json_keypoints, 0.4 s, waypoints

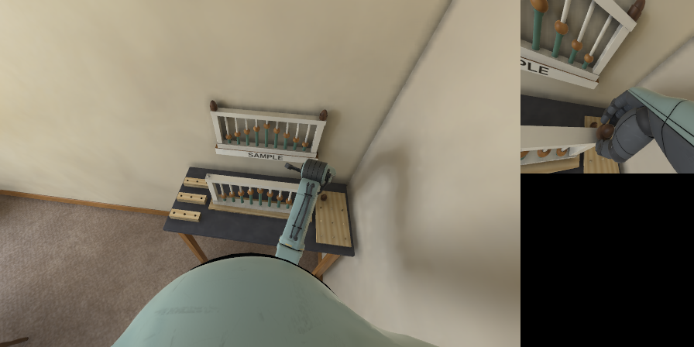R 568 -318 1059, 0 0 -100, 67 -74 0, 33, tips 19 29 149, 31 81 150, 9 82 149, -14 49 72. Base. Head -9 53. Camera 104 -12 1803, 60 -10 -79, -16 -99 0
{"arm": {"points": [567.9, -317.7, 1178.9, 549.8, -298.2, 1058.9, 585.3, -337.8, 1058.9], "thumb": [19.1, 29.4, 148.8], "index": [31.1, 81.4, 149.7], "middle": [8.7, 82.0, 149.2], "ring": [-13.5, 49.1, 72.5]}, "base": [0.0, 0.0, 0.000], "head": [-0.160, 0.918]}

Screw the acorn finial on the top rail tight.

{"arm": {"points": [567.5, -317.7, 1179.3, 541.6, -311.0, 1059.4, 592.7, -324.6, 1059.2], "thumb": [19.2, 29.7, 149.0], "index": [31.1, 81.3, 149.6], "middle": [7.7, 82.1, 149.5], "ring": [-13.6, 48.2, 79.4]}, "base": [-0.1, 0.0, 0.000], "head": [-0.159, 0.918]}
